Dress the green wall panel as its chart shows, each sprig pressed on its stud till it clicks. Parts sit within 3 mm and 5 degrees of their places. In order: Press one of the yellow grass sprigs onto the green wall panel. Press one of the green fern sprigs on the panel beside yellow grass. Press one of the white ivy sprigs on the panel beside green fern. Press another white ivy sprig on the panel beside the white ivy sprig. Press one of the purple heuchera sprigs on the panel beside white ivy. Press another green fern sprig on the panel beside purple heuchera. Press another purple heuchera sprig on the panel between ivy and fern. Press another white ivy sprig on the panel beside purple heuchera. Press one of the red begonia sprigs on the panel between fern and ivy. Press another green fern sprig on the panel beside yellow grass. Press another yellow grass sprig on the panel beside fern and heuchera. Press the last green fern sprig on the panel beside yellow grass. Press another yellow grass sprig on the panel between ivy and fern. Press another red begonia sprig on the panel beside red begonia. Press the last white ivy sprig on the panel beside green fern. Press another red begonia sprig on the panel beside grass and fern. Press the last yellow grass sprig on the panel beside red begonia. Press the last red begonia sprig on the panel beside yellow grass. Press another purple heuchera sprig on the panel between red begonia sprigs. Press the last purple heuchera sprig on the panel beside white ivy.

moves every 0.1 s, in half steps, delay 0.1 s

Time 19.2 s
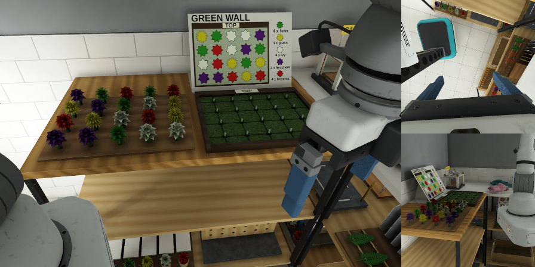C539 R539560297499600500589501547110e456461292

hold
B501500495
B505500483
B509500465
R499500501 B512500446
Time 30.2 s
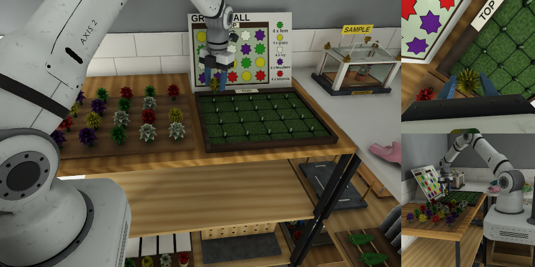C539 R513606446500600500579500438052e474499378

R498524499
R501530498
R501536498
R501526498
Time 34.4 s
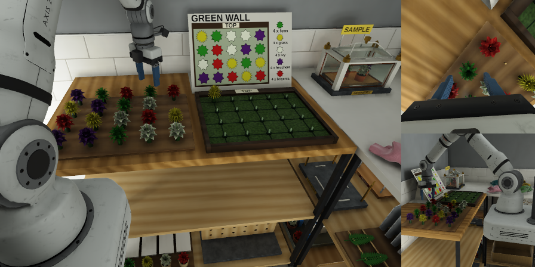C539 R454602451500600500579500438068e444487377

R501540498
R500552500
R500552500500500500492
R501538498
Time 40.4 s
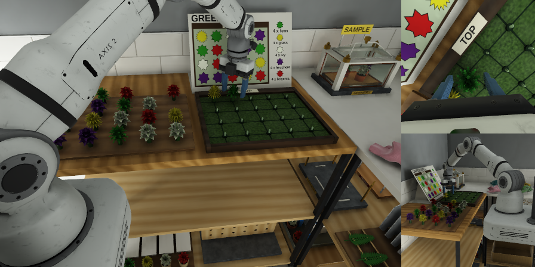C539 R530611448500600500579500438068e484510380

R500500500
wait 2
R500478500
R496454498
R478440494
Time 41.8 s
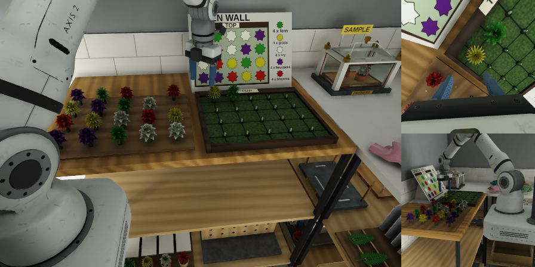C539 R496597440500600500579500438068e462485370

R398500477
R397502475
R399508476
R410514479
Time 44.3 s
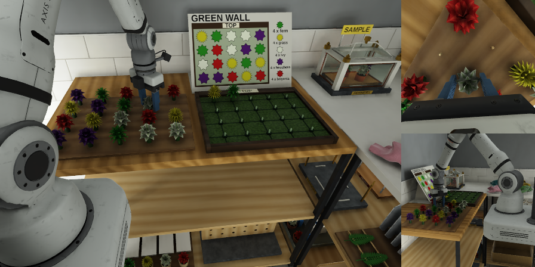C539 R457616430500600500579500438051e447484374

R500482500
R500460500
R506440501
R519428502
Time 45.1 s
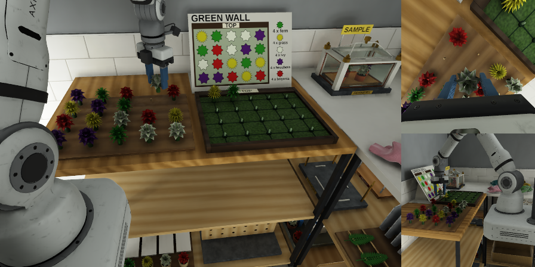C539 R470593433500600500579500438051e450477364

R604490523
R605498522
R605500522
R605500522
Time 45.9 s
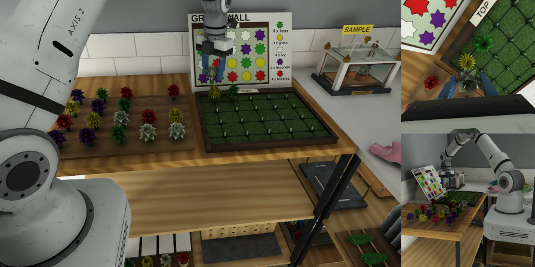C539 R516592443499600500579500438051e473493372

R605502522
R603504521
R593510518
R579518516
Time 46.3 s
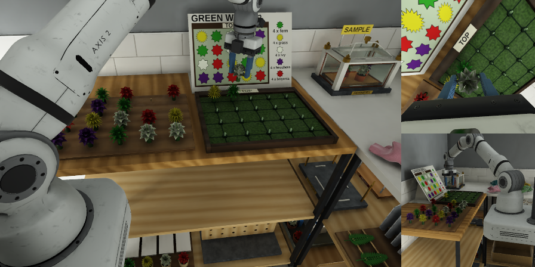C539 R538593448499600500579500438051e486508377

R558522512
R540522508
R520512505
R506504501
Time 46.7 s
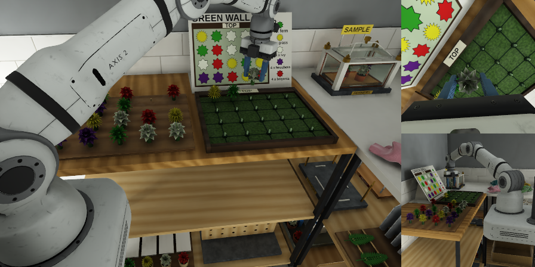C539 R547597450500600500579500438051e491518379

R500498500
hold
hold
hold
R499526502
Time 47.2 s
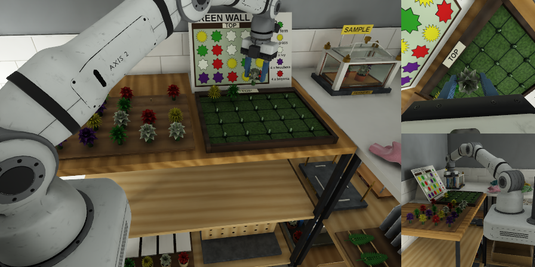C539 R548597450500600500579500438051e491519379

R499550502
R499556502
R500542500
R500530500
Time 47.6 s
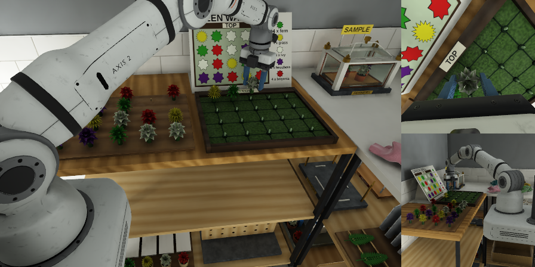C539 R548607451500600500579500438051e492523380

R500524500
R500530500
R500536500
R500526500
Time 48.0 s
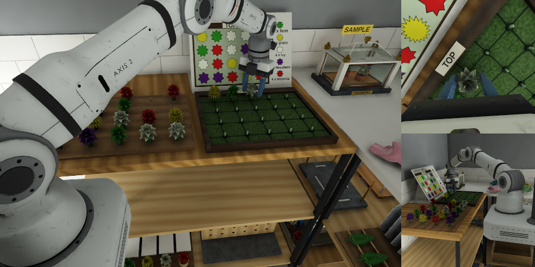C539 R548612451500600500579500438051e493525381

R500522500
R500510500
R500498500
R500496500
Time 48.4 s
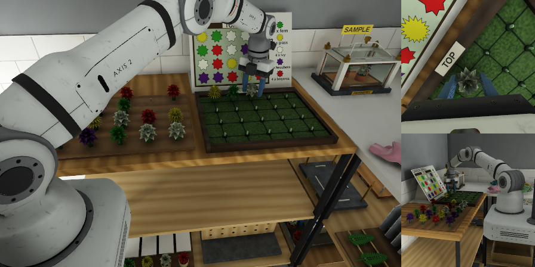C539 R548612451501600500579499438051e493525381

R500494500
hold
hold
R500494500502500501517
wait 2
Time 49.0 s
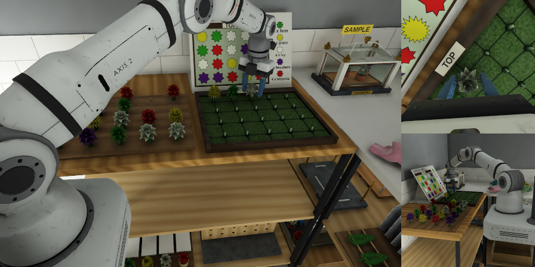C539 R548611451501600500579499438057e492525381

R498502499499500502500
hold
hold
hold
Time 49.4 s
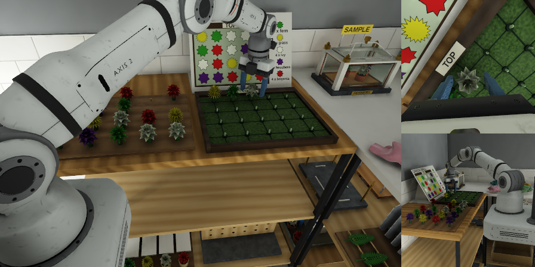C539 R548611451500600500579500438068e493525381

hold
R500478500
R497454496
R485440486503500499500
R467442471503500499500
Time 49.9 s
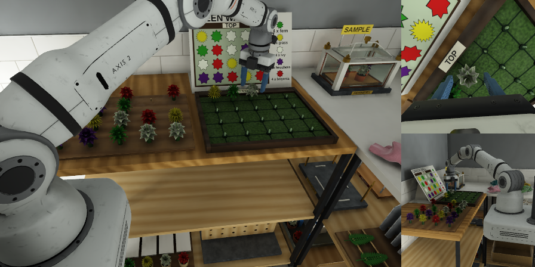C539 R547605450500600500579500438068e492522380

R447456454504500497500
R429474439504500495500
R422488431504500495500
R422494431504500497500
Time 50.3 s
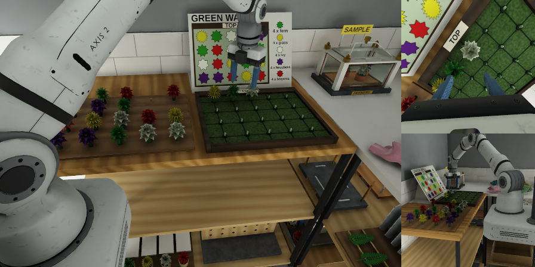C539 R532597437503600504579500438068e481495369

R422500431504500497500
R420500431504500497500
R420498431504500497500
R422500431504500497500
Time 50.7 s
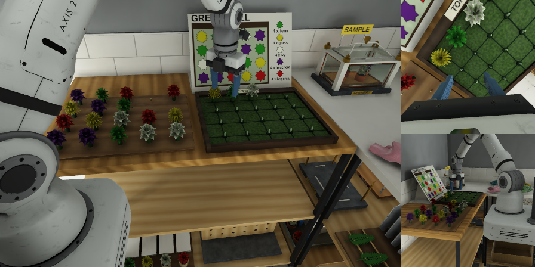C539 R518597424506600507579500438068e473483361

R421500433504500497500
R421500433504500497500
R422502431504500497500
R424508432505500498500
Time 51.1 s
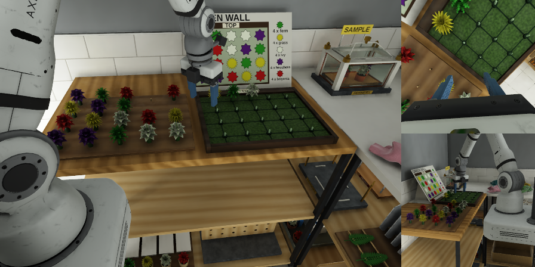C539 R499597407509599511579500438068e460470348

R431516440504500497500
R442520450504500497500
R454520462
R466516473
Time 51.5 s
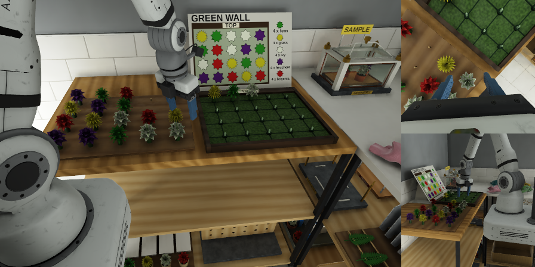C539 R486601396511598514579500438068e453466342

R483510485
hold
hold
hold
R500522500
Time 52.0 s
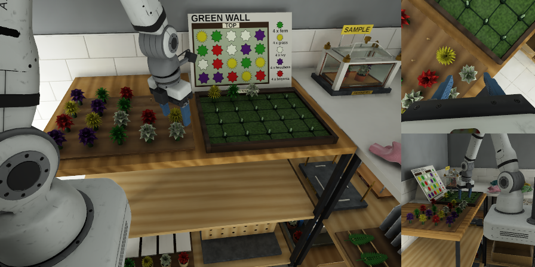C539 R484602394511598514579500438068e453466342

R500544500
R499554502
R499550502500500500492
R500538500
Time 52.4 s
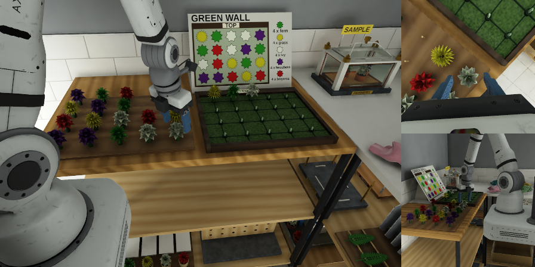C539 R484611394511598514579500438068e458471351

R500522500
R501510498
hold
R500500500
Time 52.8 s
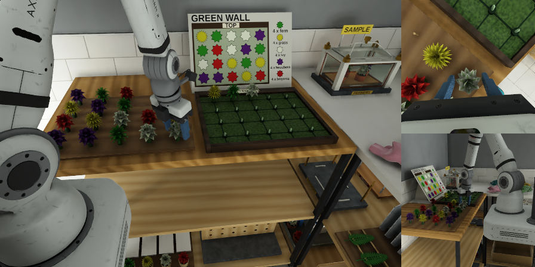C539 R484616394511598514578500438060e459473353

R500498500500498500480
hold
R500500500
hold
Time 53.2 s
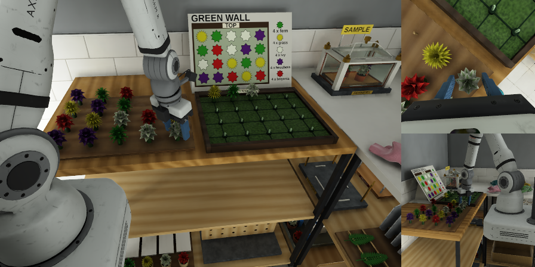C539 R484616394511598514579500439056e459473353

hold
hold
hold
hold
R500482500
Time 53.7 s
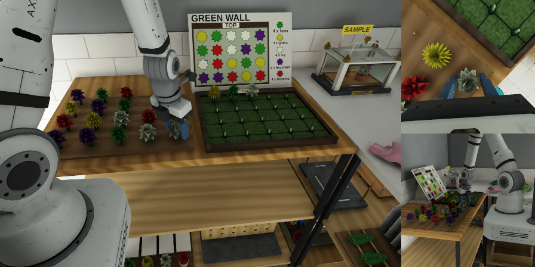C539 R484616394511598514579500439051e459473353

R502462501
R505442503
R514430509
R530424521
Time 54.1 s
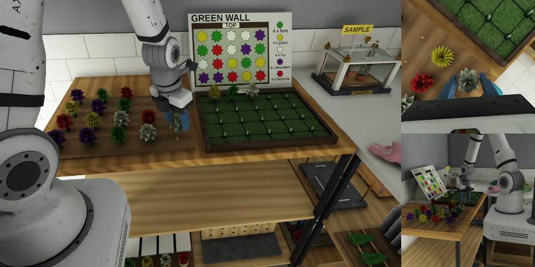C539 R484606395511598514579500439051e456469347

R548426534
R566444547
R580468556
R585488559
